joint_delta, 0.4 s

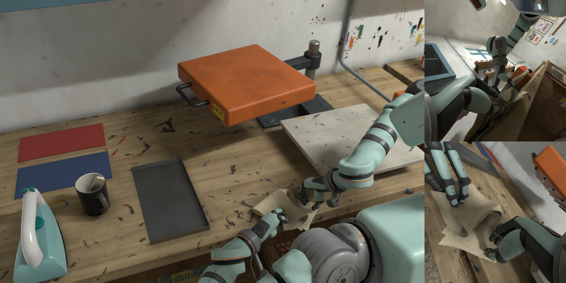R joints 108 29 -93 126 -158 93 -100, 375 63 14, -1 0 -100, 93 38 -1, 16, tips 13 25 104, 18 53 105, 3 55 105. L joints -10 68 -15 132 -15 30 48, 335 164 22, 37 -74 -55, -25 50 -83, 0, tips 13 -32 105, 18 -44 106, 3 -44 106. Torso joints 184. Camera -271 556 832, 75 -24 -61, -32 -95 -1

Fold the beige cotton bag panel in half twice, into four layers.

R499499499500498500501501t500499500i500500500m500500500 L479454506509500489475500t501488496i499508497m500505498
